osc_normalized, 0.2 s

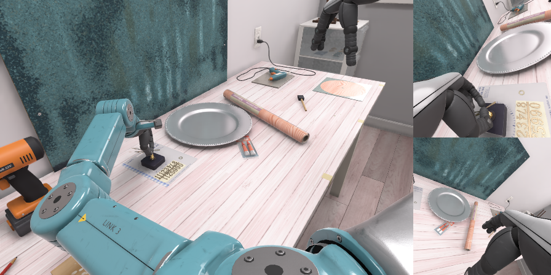R 544 -58 1102, 0 0 -100, 100 0 0, 96, tips 15 -12 123, 21 106 124, 4 106 125. L 724 351 794, 1 -17 -99, -100 7 -2, 0, tips 18 -36 106, 19 -54 108, 6 -44 68. Camera 57 296 1254, 83 -14 -54, -19 -98 -3

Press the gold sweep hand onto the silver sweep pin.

[0.000, 0.000, 0.000, 0.000, 0.000, 0.000, -1.00, 0.000, 0.000, 0.000, 0.000, 0.000, 0.000, 0.000, 0.000, 0.000, 0.000, 0.000, -0.019, 0.000, 0.000, 0.000, 1.00, 0.000, 0.000, 0.000, 0.000, 0.000, 0.000, 0.000, 0.000, 0.000]
